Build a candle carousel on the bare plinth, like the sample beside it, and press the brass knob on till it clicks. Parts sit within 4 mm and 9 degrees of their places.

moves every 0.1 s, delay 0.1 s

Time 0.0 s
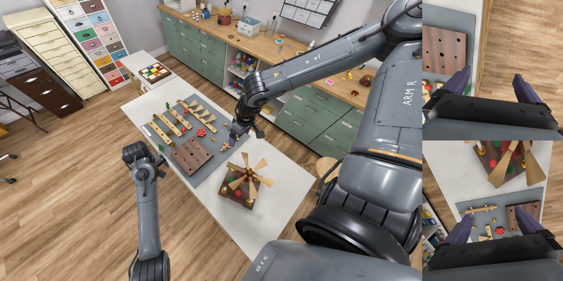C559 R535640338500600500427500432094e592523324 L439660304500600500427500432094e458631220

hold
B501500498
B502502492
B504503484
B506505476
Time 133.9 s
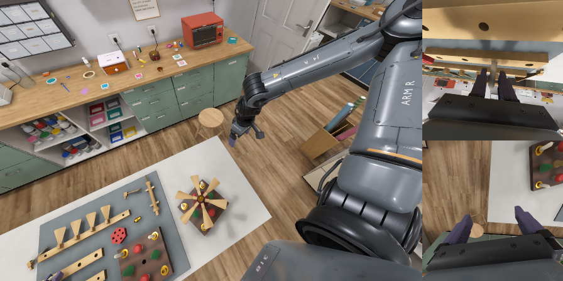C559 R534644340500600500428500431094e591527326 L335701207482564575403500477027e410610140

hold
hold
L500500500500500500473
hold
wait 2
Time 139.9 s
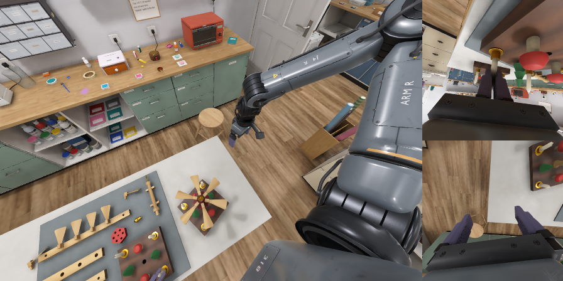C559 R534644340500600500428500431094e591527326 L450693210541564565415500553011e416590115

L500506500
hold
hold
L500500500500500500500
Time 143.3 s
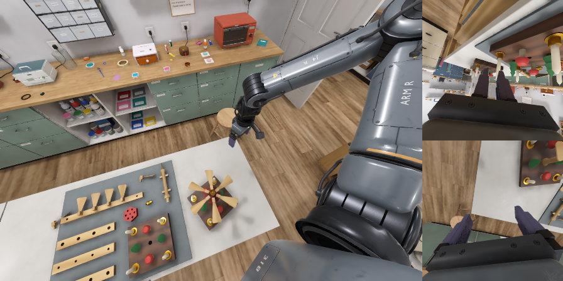C560 R531646337500600500430500429094e591529324 L447684198539564566414500551020e415575112

B500500570
B500500574
B500500577
B500500580
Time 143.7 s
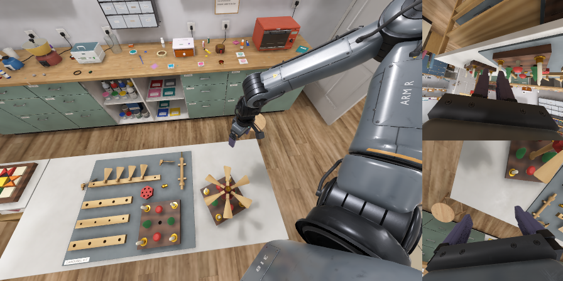C559 R529644339500600500428500430094e589527324 L442683201540564566415500552020e408574116

B500500580
B500500580
B500500579
B500500576
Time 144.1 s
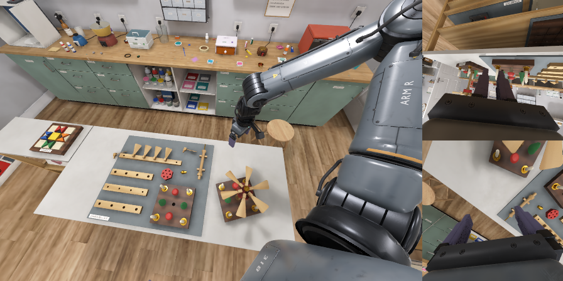C560 R530646335500600500428500431094e587529321 L443684197540564565415500553020e411575109

B500500572
B500500568
B500500563
B500500556
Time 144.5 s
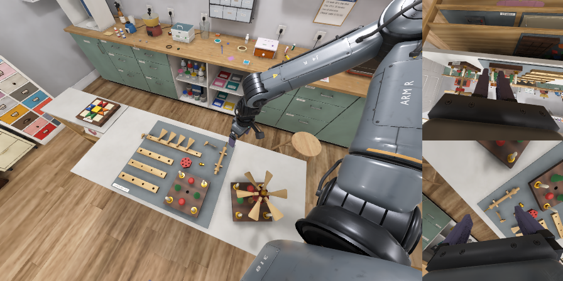C559 R529646342500600500429500429094e589529328 L444685203539564566414500551020e411576117

B500500549
B500500541
B500500533
B500500524
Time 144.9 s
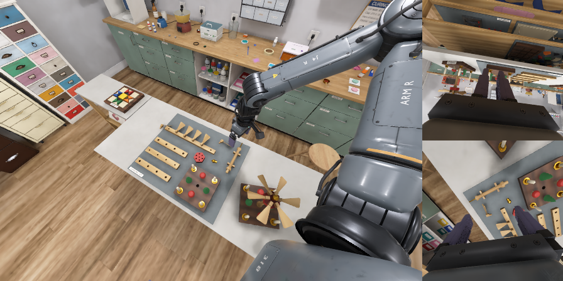C559 R532644337500600500429500430094e591527324 L446682200540564566415500552020e413574113

B500500516
hold
hold
hold
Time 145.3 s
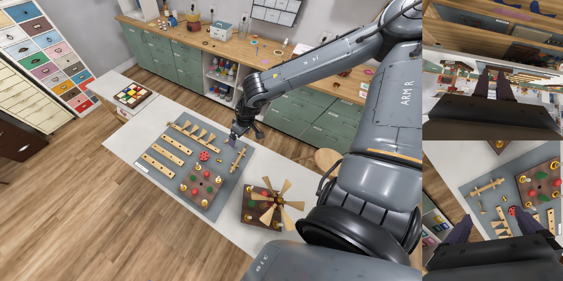C559 R530644339500600500428500430094e586527326 L443682202540564565415500552020e411574114

hold
hold
hold
R502499504500502500500
R507499510500505501500
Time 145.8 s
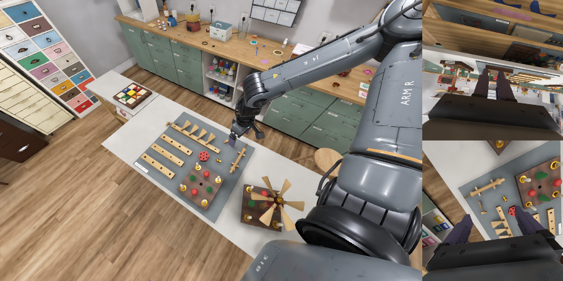C559 R530644340500600500428500430094e587527326 L443682202540564565415500552020e411574114

R512498516501509501500
R517497521501513501500
R522498525500516502500
R527500527499519503500
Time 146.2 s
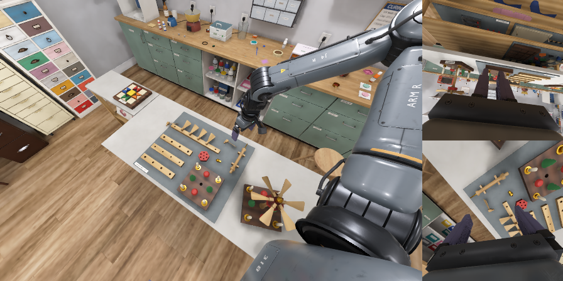C559 R536643348498600501418499443094e593529325 L443682202540564565415500552020e411574114

R532503528498521503500
R535507526496523503500
R537513521495525504500
R536519515493525505500e531534492
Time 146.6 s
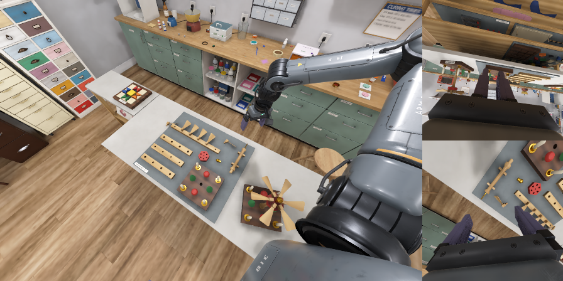C559 R550645359492600498404492474094e605536322 L443682202540564565415500552020e411574114

R533526509491524505500e527540494
R527532503489523505500e521544496
R519536497487522505500e514545498
R511540491486520504500e508547500
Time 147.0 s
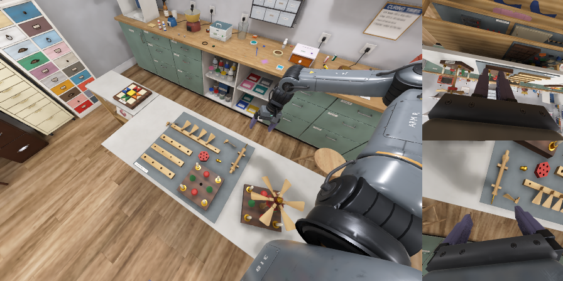C559 R563655363483598489402484507094e617553319 L443682202540564565415500552020e411574114

R502542487485518504500e501548503
R492540484485515503500e494544505
R486538482485512502500e488542507
R481534483486509502500e483538509
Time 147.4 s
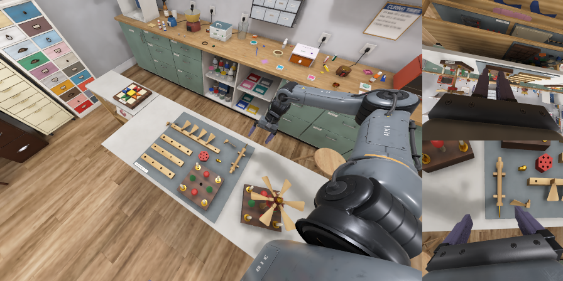C559 R563675356471591471410484540094e618574320 L443682202540564565415500552020e411574114

R478530484487507501500e479533510
R476524486489505500500e478528509
R476519487490504499500e478523508
R478515489492502499500e478518509
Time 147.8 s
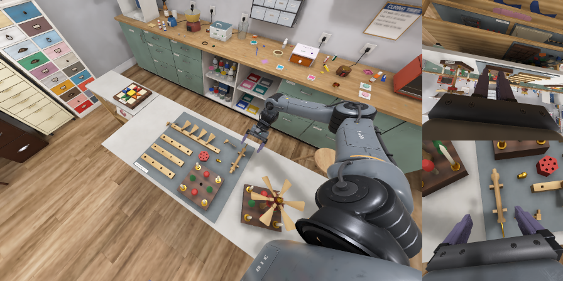C559 R555687350467584458414491551094e609589324 L443682202540564565415500552020e411574114

R481511492493501499500e479514507
R485508494495501499500e483510506
R488506496497501499500e488506505
R493503498498500499500
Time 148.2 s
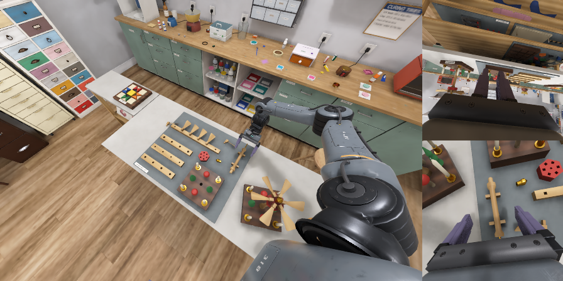C559 R545692346467580450416499554094e600595327 L443683202540564565415500552020e411574114

R497501500
R499500500
hold
hold
hold
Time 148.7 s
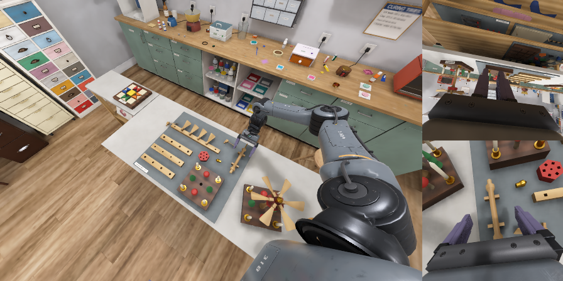C559 R544693345467579449416500554094e598596328 L443682202540564565415500552020e411574114

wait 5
R500500500500500500460
R500500500500500500460
R500500500500500500460
hold
R500500500500500500460
R500500500500500500460
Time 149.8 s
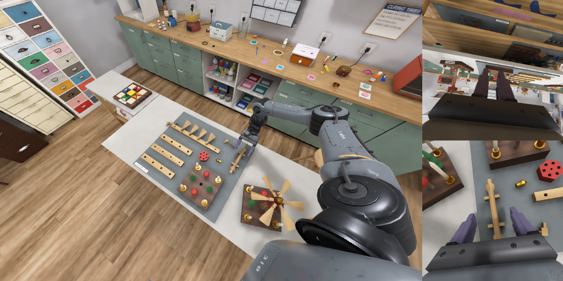C559 R544693345467579449416500554067e598596328 L443682202540564565415500552020e411574114

R500500500500500500472
hold
hold
hold
R499504498
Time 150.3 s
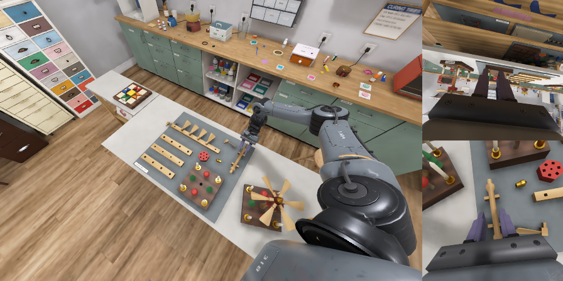C559 R544693345467579449416500554032e598596328 L443682202540564565415500552020e411574114

R497512496
R495519493
R494523491
R494524490
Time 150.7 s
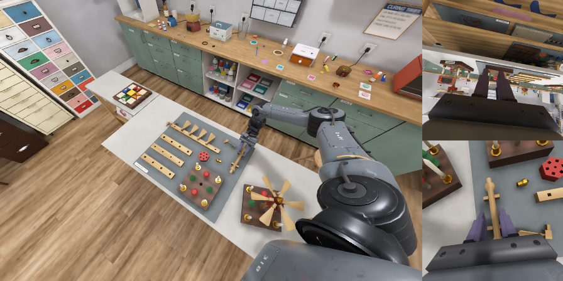C559 R543698344467579449416500554032e596599328 L443682202540564565415500552020e411574114

R494522492
R496518494
R497514495
R498509496
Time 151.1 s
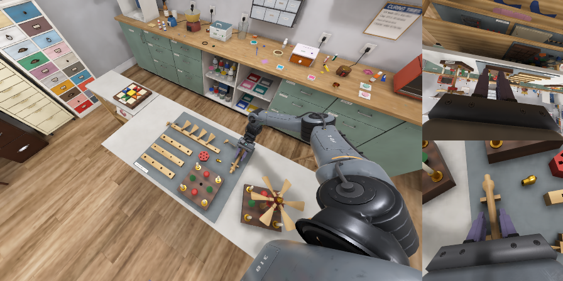C559 R541706340467579448416500554032e593604327 L443682202540564565415500552020e411574114

R498505498
R499502500
R500501500
R500500500500501500468
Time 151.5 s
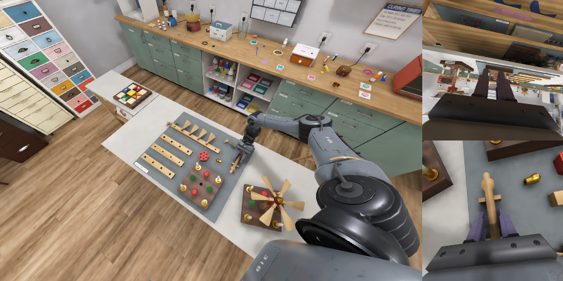C559 R540710339467579449416500554032e592606326 L443682202540564565415500552020e411574114

R500500500
hold
hold
hold
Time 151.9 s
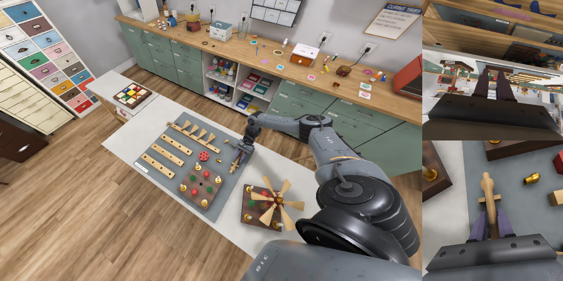C559 R540710339467579449416500554018e592606326 L443682202540564565415500552020e411574114

hold
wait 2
R500490500
R500480500501499500500
R503472503503497502500
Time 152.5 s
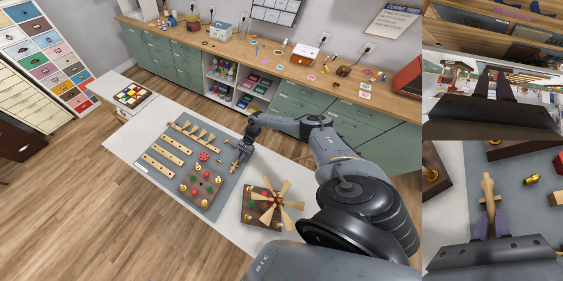C559 R540708339467579449416500554016e593605326 L443682202540564565415500552020e411574114

R505467504505494504500
R507466505507491506500
R507468506509488507500
R505470504511488508500
